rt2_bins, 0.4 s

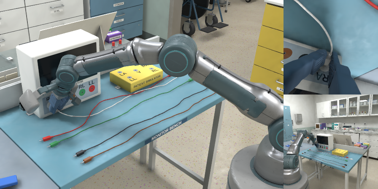R 625 590 49, 48 17 -86, -34 94 0, 11. Base. Camera -559 832 805, 76 -40 -50, -45 -89 3

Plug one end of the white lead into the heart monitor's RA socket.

0 134 129 129 128 127 128 255 128 128 128
